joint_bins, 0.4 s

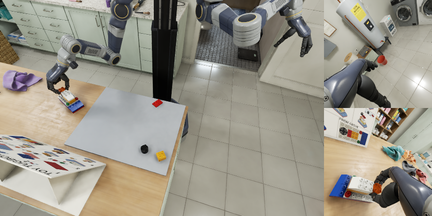R joints 82 23 -46 111 4 -91 23, 374 -499 68, 3 -2 -100, 58 -82 3, 24, tips 15 28 124, 23 67 125, 7 67 124, -10 42 56, -22 42 51. L joints 21 99 73 107 -67 -95 -73, 240 592 259, 1 0 -100, -62 -78 0, 96, tips 15 12 123, 21 -106 124, 4 -106 125, -13 -107 122, -28 -104 102. Torso joints 589. Base. Camera 1008 10 702, -65 0 -76, -3 100 2

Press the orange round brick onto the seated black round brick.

126 132 130 130 130 122 129 24 128 128 128 128 128 128 128 128 128 128 128 128 128 128 128 129 128 128 127 128 128 128 255 128 128 128 128 128 128 128 128 128 128 128 128 128 128 128 128 128 128 128
